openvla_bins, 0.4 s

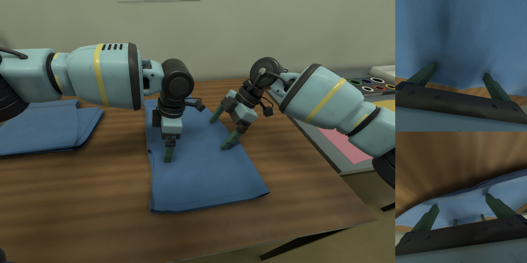R 68 -1 496, -52 68 52, 23 69 -69, 110. L -98 36 476, -24 73 64, 22 69 -69, 110. Base. Head 8 45. Camera 380, 0 -71 -71

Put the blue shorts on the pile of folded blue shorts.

120 130 128 128 128 128 254 128 128 128 128 128 128 254 128 128 128 128 128
